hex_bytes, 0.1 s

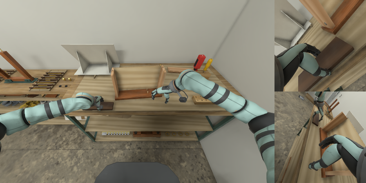R 131 437 347, 0 100 0, -91 0 42, 62, tips 12 2 105, 18 76 105, 4 77 105. L -256 554 389, 0 100 0, -1 0 -100, 54, tips 13 -6 105, 18 -73 106, 3 -74 105. Base. Head 0 42. Camera 579, 0 73 69, 100 0 0

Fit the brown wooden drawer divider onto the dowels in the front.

8008008008008008003BE8008008008008008008008008007FF8007CB80080080080D800800800800800800800800800800800800800800
